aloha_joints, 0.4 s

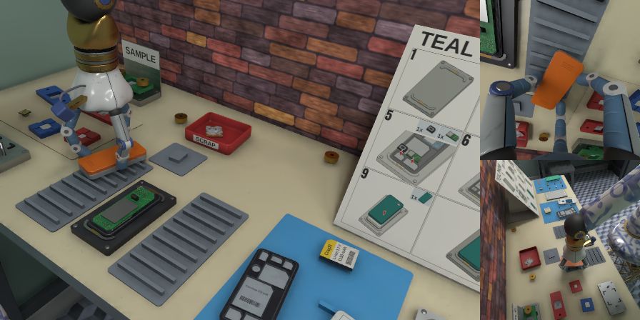R joints -45 29 -38 107 22 52 -80, 485 112 27, 0 0 -100, 24 97 0, 59, tips 0 -39 147, 31 19 146, -31 20 146. Torso joints 414. Base. Camera 127 -359 407, 71 42 -57, 55 -83 7
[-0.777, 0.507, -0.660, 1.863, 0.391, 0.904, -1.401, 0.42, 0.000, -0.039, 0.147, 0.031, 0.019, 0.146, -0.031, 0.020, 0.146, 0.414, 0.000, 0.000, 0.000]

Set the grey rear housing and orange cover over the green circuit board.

[-0.785, 0.486, -0.668, 1.851, 0.371, 0.932, -1.386, 0.31, 0.000, -0.033, 0.146, 0.029, 0.014, 0.145, -0.030, 0.016, 0.146, 0.414, 0.000, 0.000, 0.000]
